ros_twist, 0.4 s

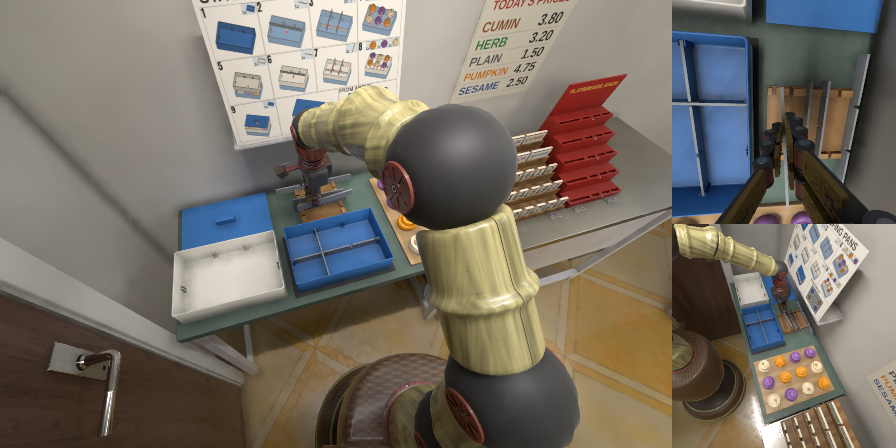R 599 239 108, 12 3 -99, 93 35 12, 3. Base. Camera 49 192 768, 57 -2 -82, -3 -100 0

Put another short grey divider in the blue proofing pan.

twist: {linear: {x: -0.125, y: -0.097, z: 0.017}, angular: {x: -0.14, y: 0.05, z: 1.24}}
gripper: {position: 0.000}
cmd_vel: {linear: {x: 0.000, y: 0.000}, angular: {z: 0.000}}
